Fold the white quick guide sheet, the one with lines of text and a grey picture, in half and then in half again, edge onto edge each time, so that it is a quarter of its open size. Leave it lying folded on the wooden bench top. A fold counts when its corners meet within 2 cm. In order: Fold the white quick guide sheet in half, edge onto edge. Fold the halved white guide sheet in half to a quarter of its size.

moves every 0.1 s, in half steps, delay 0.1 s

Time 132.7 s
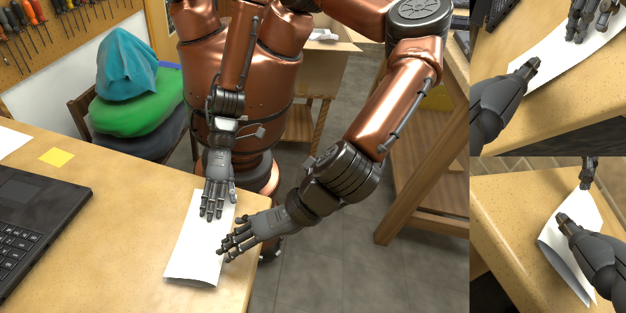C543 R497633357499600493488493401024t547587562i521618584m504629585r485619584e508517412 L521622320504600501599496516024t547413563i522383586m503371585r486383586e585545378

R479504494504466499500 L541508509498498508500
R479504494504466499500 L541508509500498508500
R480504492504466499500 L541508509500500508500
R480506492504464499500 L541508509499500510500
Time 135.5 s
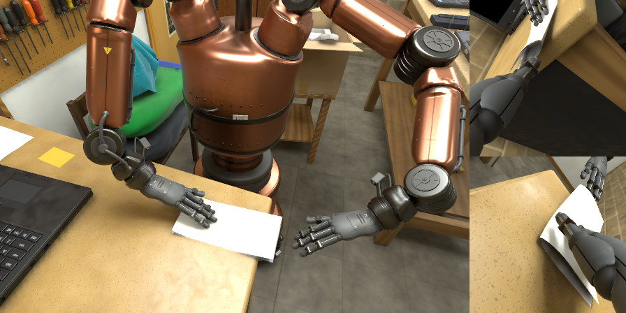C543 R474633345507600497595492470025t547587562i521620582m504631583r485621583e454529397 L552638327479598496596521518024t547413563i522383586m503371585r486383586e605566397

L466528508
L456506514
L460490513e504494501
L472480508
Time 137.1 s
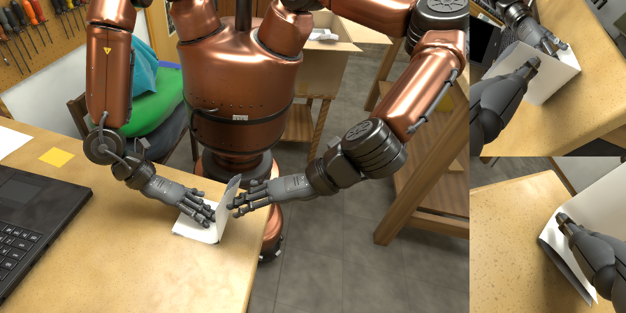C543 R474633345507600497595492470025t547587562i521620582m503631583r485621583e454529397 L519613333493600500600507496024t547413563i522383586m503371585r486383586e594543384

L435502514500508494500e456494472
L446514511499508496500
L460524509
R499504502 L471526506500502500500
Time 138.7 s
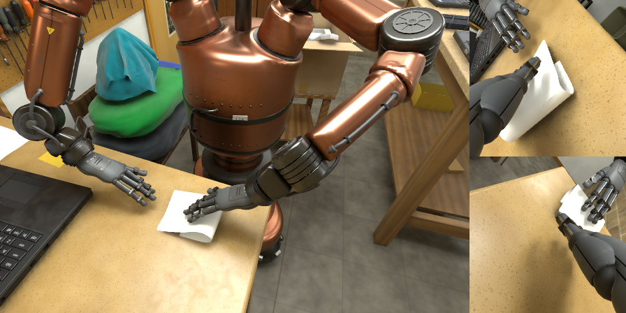C543 R440627355505600498595494470023t547587562i521616586m504629585r486618586e438524403 L502627337496600501599504490024t547413563i522383586m503371585r486383586e581550377

hold
hold
R523478499502500507500 L500498500
R545462495505500512500
R557470490506500514500
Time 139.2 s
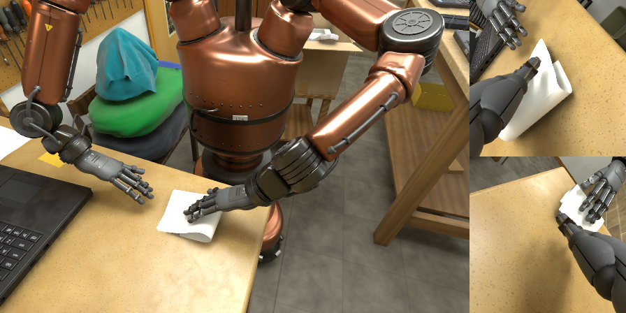C543 R443624355502600499595498470023t547587562i521616586m504629585r486618586e443518403 L501627337497600501599503490024t547413563i522383586m503371585r486383586e581550377

R556496488505500516500
R541520490
R521536494
R507538498
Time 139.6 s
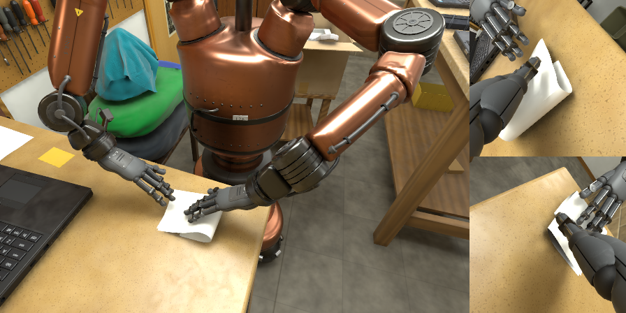C543 R453625353493600502595507470023t547587562i521616586m504629585r486618586e451519400 L502627337496600500599504490024t547413563i522383586m503371585r486383586e581550377

R502530499 L500496500
R502516501 L507480498499502496500
L514464496499504491500
L530460490498506487500
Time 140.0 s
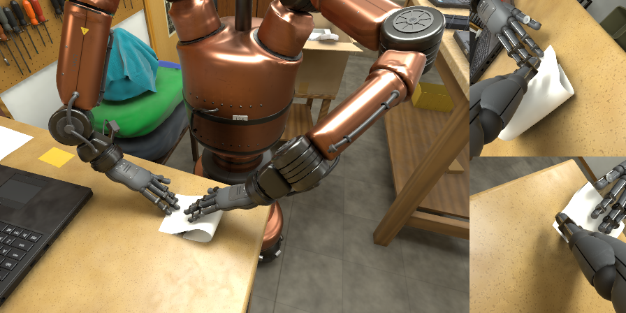C543 R453630353494600502595506470023t547587562i521617586m504629585r486618586e450522399 L503624337499600500599501489024t547413563i522383586m503371585r486383586e581546377

L546466485498508485500
L546486485500508487500
L533508489500506494500
L518524495
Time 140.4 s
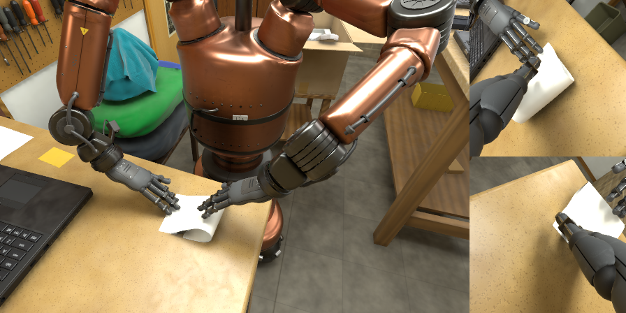C543 R453630353494600502595506470023t547587562i521617586m504629584r485618586e450522399 L512619334508600499598492484023t547413563i522383586m503371585r486383586e582542377

R500502500 L509530499
R507502498 L512520495
R516502496 L519510493
R523502494 L523504494
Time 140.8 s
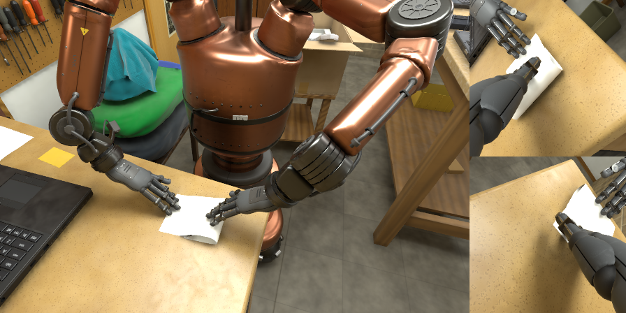C543 R454630352495600502595506470023t547587562i521617585m504629584r486618586e451522399 L515624333508600499598492483024t547413563i522383586m503371585r486383586e583545378

R523502494 L521504494
R514502496 L512502495
R504502499
hold
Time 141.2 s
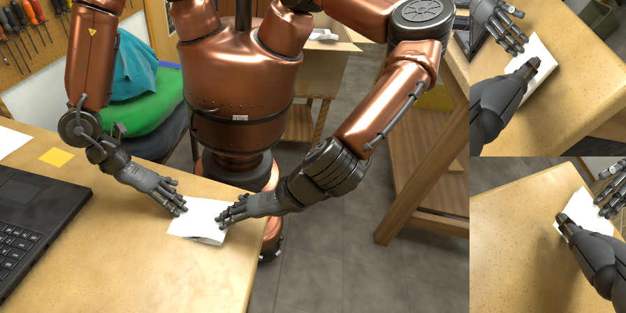C543 R458630351494600502595506470023t547587562i521617585m504629584r486618586e452522399 L518625332508600499598492483024t547413563i522383586m503371585r486383586e584545378

hold
R506502500 L506508500
R511502497 L511516497501500498500e503514503
R511502497 L511522497e503522503
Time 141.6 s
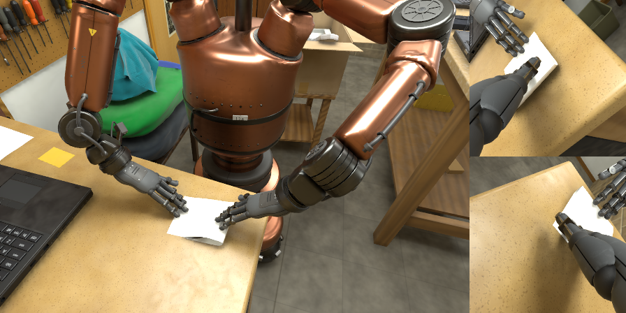C543 R459630351495600502595506470023t547587562i521617585m504629584r486618586e453522399 L519626332508600499598492483024t547413563i522383586m503371585r486383586e585547378

R509502499 L509522497e501518502
L507516498
R502498499
R502480494501498502500
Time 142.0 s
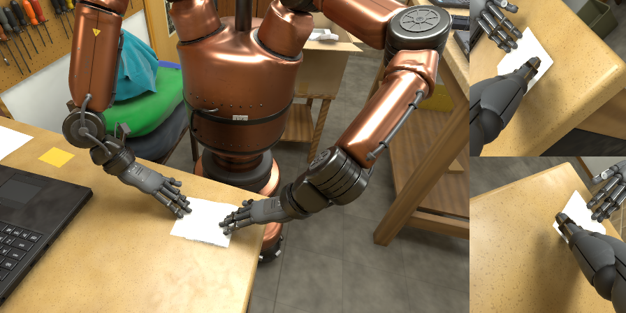C543 R460630351494600502595506470023t547587562i521617586m504629585r485618586e454522399 L520629331508600499598492483025t547413563i522382584m503370584r486382585e585550379

R510462488501496502500
R537462480499494502500
R561480473500492500500
R558502476
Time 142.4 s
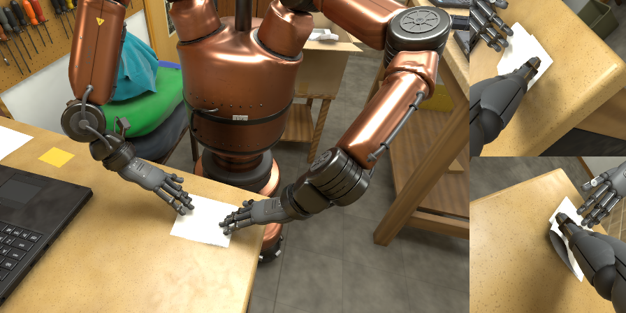C543 R465623347493600502596507473023t547587562i521617586m504629585r485618586e460520399 L520629331507600499598493483025t547413563i522382584m503370584r486382585e585550379

R539520483
R519532491
R507534498 L500502500
R500522500 L501488498499498498500
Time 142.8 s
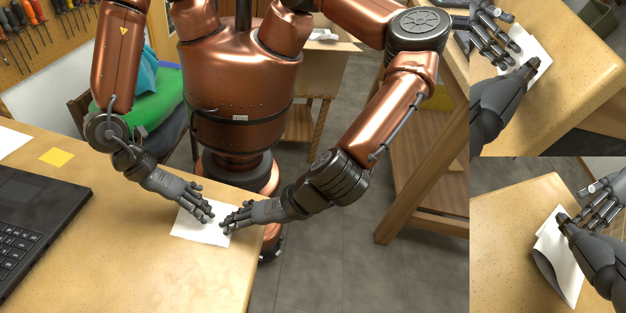C543 R473628344494600502596507474023t547587562i521617586m504629585r485618586e463525397 L520629331507600499598493483025t547413563i522382584m503370584r487381585e585550379

L500474492499496498500
L500480479
L497494470501496498500
L497516476
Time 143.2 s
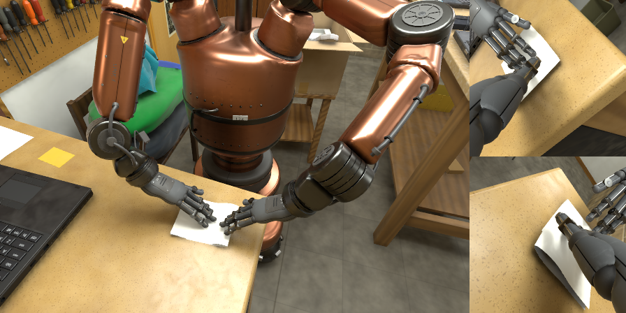C543 R473630344494600502596506474023t547587562i522617585m504629584r486618585e462526397 L520625328508600499599492485024t547413563i522383586m503371585r486383586e583548378

L499528491
L501522498
L502506501
L507484504
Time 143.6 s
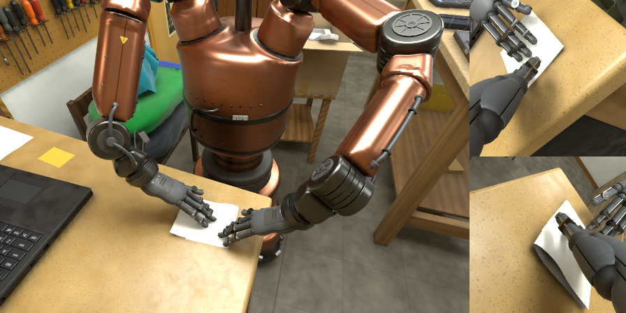C543 R473630344495600501596506474023t547587562i522617585m504629585r486618586e462526397 L520629326508600499599492486025t547413563i522383585m504370584r486383586e582551377

L518464510499504498500
L541468515499508498500
L557486520501508498500
L546504514501508498500
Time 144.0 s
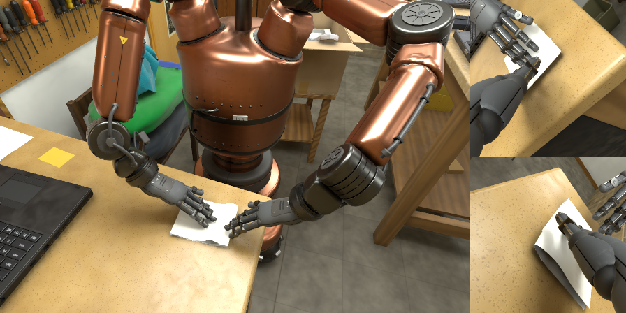C543 R473630344495600502597506474024t547587562i522617585m504630584r486618585e462526397 L527624328508600498598491483024t547413563i522383586m503371585r486383586e588546380

L523514507500508500500
L505514504
hold
hold
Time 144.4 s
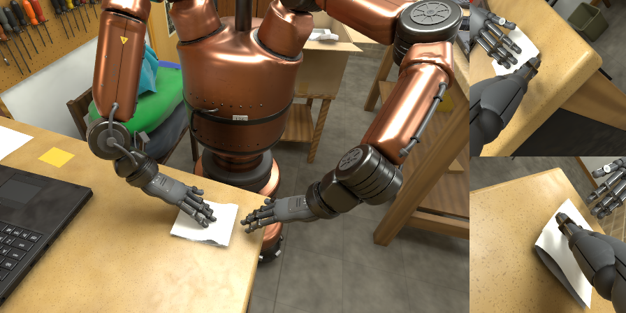C543 R473630344495600502597506474024t547587562i522617585m504630584r486618585e462526397 L531626330508600498597491479024t547413563i522383586m503371585r486383586e589547381

hold
R499502502501502502500 L490512497500502500500
R503502503501504502500 L483524495500504500500
R515502500 L487520496
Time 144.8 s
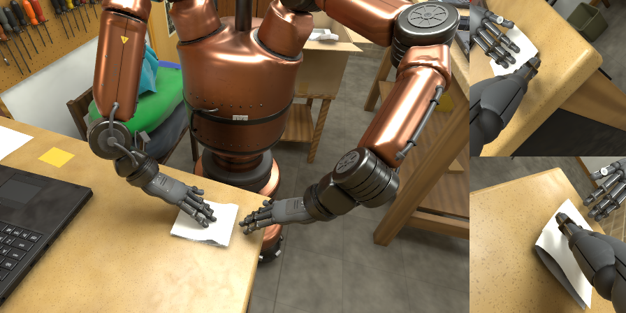C543 R473630344494600502596506473024t547587562i522617585m504630584r486618585e462526397 L529628329508600498597491477024t547413563i522383586m503371585r486383586e587550380

R526502496 L494506498
R531502493
R531502493 Li499501501
R527502494
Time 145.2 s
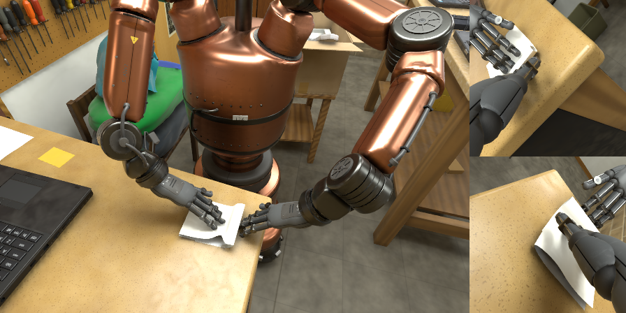C543 R479630343494600502596506473023t547587562i522617585m504629584r486618585e466526397 L529629329508600498597492477024t547413563i522383586m503371585r486383586e587550379

R523502494
R518496497
R511490499
R509486499 Li500500499
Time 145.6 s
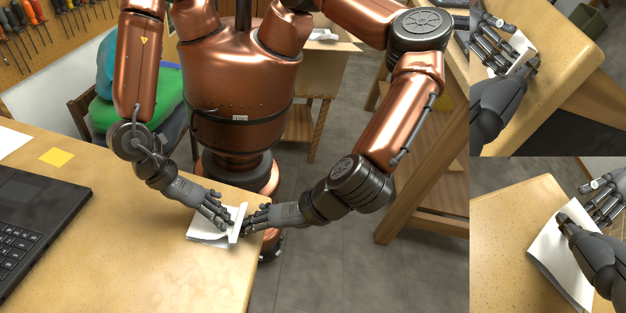C543 R483629342494600502596506473023t547587562i521617586m504628586r486618586e468526397 L529629329508600498597492477023t547413563i521384586m503371585r486383586e587550380

R511484499499500502500
R511484497
R511488497 L502500501
R511498497 L507498498i500500501
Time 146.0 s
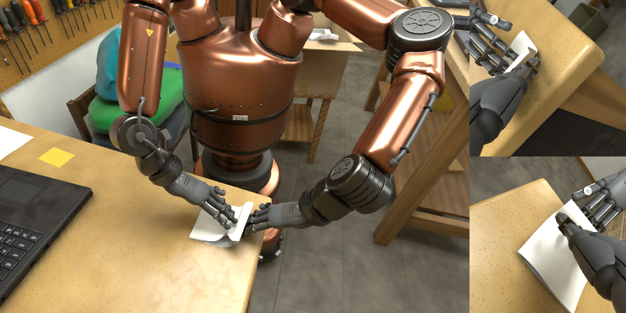C543 R485626342493600502596507473022t547587562i521616586m504628586r486618586e470524397 L529629329508600498597492477023t547413563i522384585m503371585r486383586e587550380

R509506499 L514496496
R507510498 L521496494
R502514499 L525496495
R500516500 L525488495
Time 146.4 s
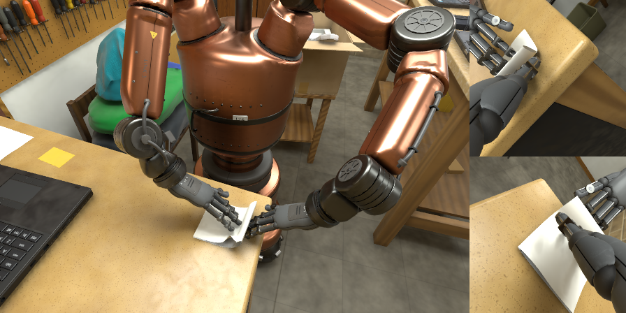C543 R487628341493600502596507473023t547587562i521616586m504629585r486618586e471526397 L533629328508600498597491477023t547413563i521384586m503371586r486383586e588550380

R499516502 L521482494e508498502
L512486495e507502504
Le502502501
hold
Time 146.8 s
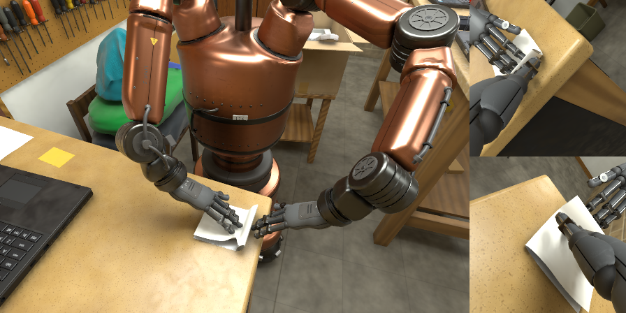C543 R487629341494600502596506473023t547587562i521617586m504630584r486618586e471527397 L536626327508600498597491477023t547413563i521384586m503372586r486383586e589550381

hold
hold
R483504507 L500496500
R465504512 L498492499
R449502516e468490503 L485478502503504505500
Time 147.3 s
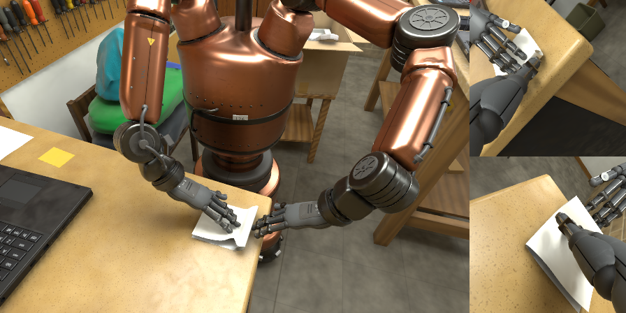C543 R483630342494600501596506473024t547587562i521618585m504630584r486618585e468526397 L536626327508600498597491477023t547413563i521384586m503371586r486383586e589549381

R440502517 L467464505503508511500
R442502518 L444470512503508511500
R449502518 L428482518501506509500
R467502511 L450492512
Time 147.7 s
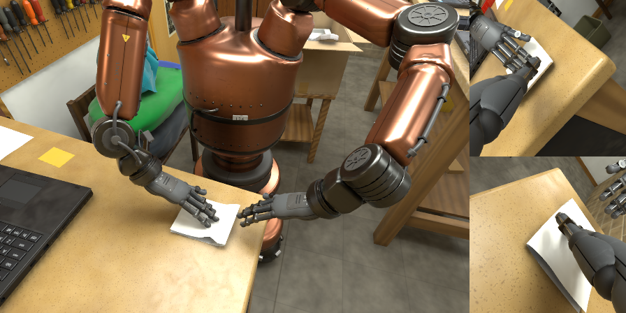C543 R472630345494600501596506473024t547587562i521618585m504630584r486618585e461525397 L524620329501600500596499472023t547413563i521384586m503371586r486383586e586548379

L484498505501500502500
hold
hold
Li500503503m500503503r500503503
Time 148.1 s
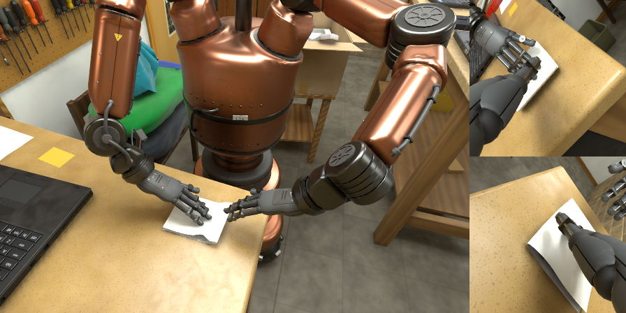C543 R470630346494600501596506473024t547587562i521617585m504630584r486618585e460524397 L522620330500600500596500472023t547413563i521384586m503371585r486383586e586548379

Li498506506m500510510r502510508
Li498504504m500510510r502510508
Li498505505m500511509r502511507
Li499506505m500511508r501511506
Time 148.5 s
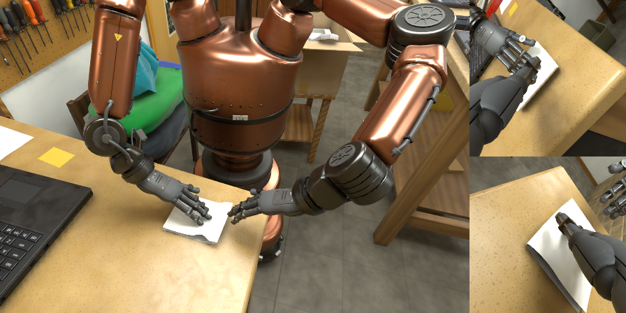C543 R470630346494600501596506473024t547587562i521617585m504630584r486618585e460524397 L522620330500600500596500472015t546413563i520389591m503381596r488393594e586548379

Li499507505m500512508r501512506
Li499506504m500512507r501511505
Li499506504r501510504
Li500505503m500505502
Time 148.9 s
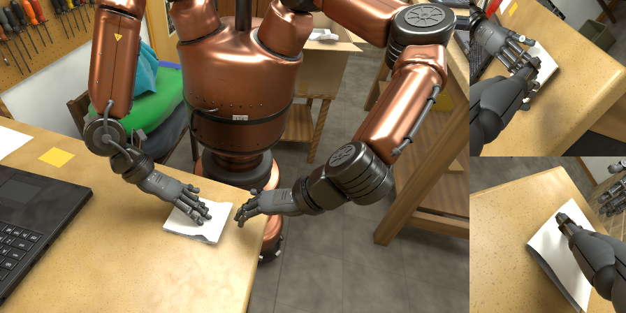C543 R470630346494600501596506473024t547587562i521617585m504630584r486618585e460524397 L522620330500600500596500472005t547413563i518397597m503395604r489407601e586548379

Li500505503m500504501r500503501
Li500506503
Lm500503500
L497498503i499505503m500503500
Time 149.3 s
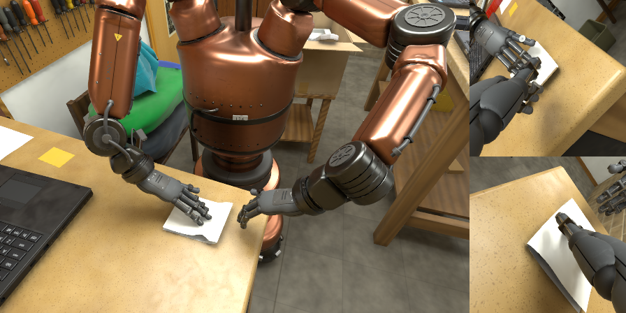C543 R470630346494600501596506473024t547587562i521617585m504630584r486618585e460524397 L522620330500600500596500472000t547413563i518404601m503400605r489410602e586548379

L484496518500502500500i499505502m500504500
L469498532500504500500i500505502m500504500
L463504539500504500500i500505502m500504500
L464510537i500505502m500505500
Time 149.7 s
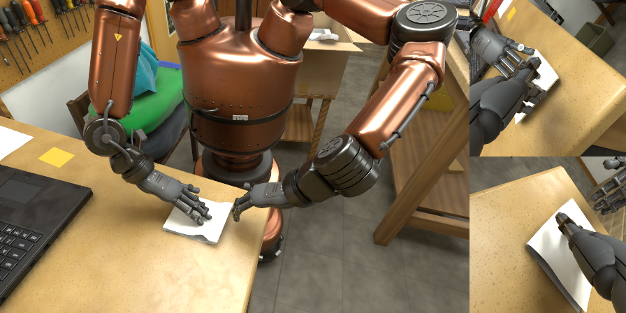C543 R470630346494600501596506473024t547587562i521617585m504630584r486618585e460524397 L517620336500600500595500470000t547413563i518409603m503405605r489410602e586547379

L476508522m500505500
L491502508i500502501m500504500
hold
Li500499500
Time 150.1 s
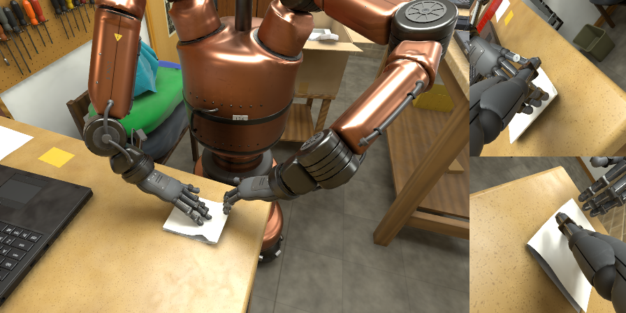C543 R470630346494600501596506473024t547587562i521617585m504630584r486618585e460524397 L514621339500600500595500470000t547413563i518412605m503410605r489410602e586546379

L500500500i500499499
L495510503509494497500
L490518505516488495500
R498496501 L495522503512490495500
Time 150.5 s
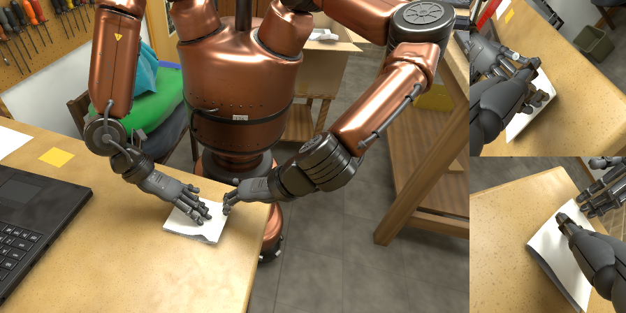C543 R470630346494600501596506473024t547587562i521617585m504630584r486618585e460524397 L513623339502600506596500474000t547413563i518414605m503410605r489410602e584548378

R498488501 L502520501504496499500
R489480501 L504516501
R480476502500502500500 L502514501
R477488501500504500500 L502512501
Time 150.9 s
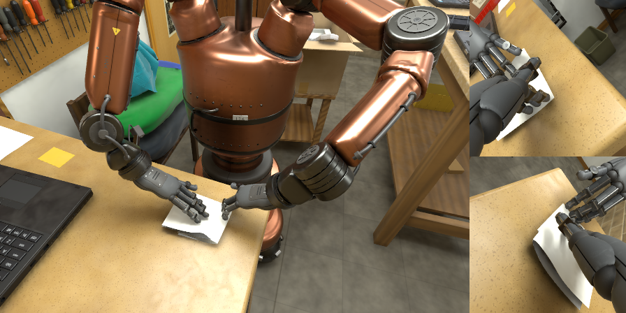C543 R468626346494600502596507472023t547587562i521617586m504629585r486618586e459522398 L513626339501600508597501476000t547413563i518415605m504409604r489410602e583550378

R477506499500504500500
R485522500502504501500
R496526499 L502506501e498504499
R500516500 L505488497e502496501
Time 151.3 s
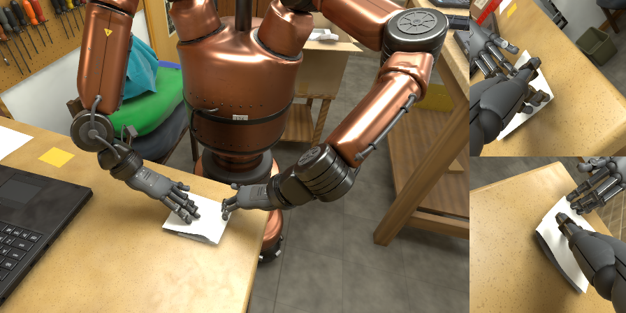C543 R465629346493600503595507470023t547587562i521617586m504629585r486618586e458524398 L513626339500600508597502476000t546413563i518415605m504409604r489410602e584551378

L507472490
L516472469499500491500
L521484452498500487500
L512508462498500487500
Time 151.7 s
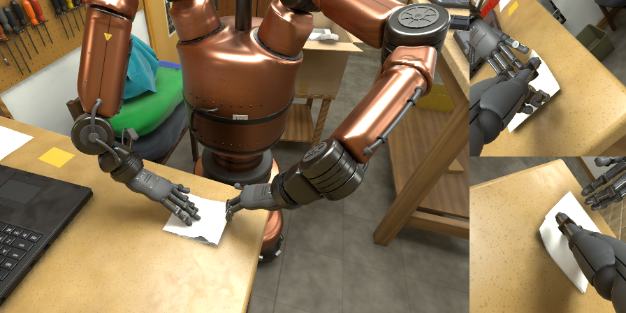C543 R465630346494600502595506470024t547587562i521617585m504630584r486618585e457525398 L516621333506600508597496475000t546413563i518414605m503410605r489410602e581548377

L498526480497500491500
L495522494
hold
L502502501501500498500
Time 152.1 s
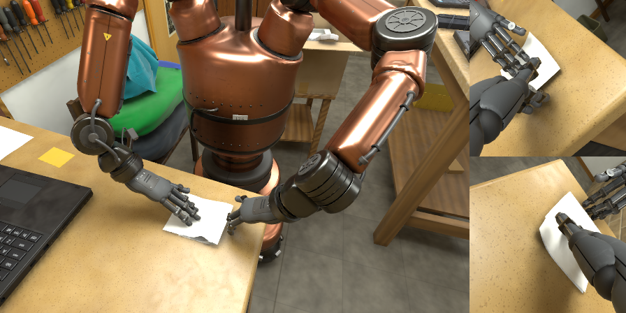C543 R465630346494600502595506470024t547587562i521617585m504630584r486618585e457525398 L516624331510599506597492475000t546413563i518414605m504410605r489410602e577549375

Lm499500500
hold
R502502501 Lm499500501
R511502497
R521502494 Lm499500501
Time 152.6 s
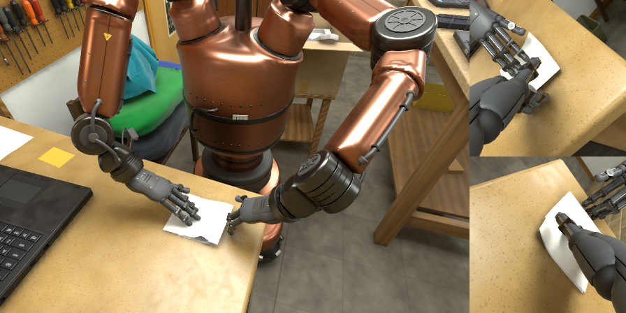C543 R465630346494600502595506470024t547587562i521617585m504630584r486618585e458525397 L516624331510599507597492475000t546413563i518414605m503410605r489410602e577549375

R525502493
R528502492
R528504492 Li500497499m499500500
R528504492 Lm499500499
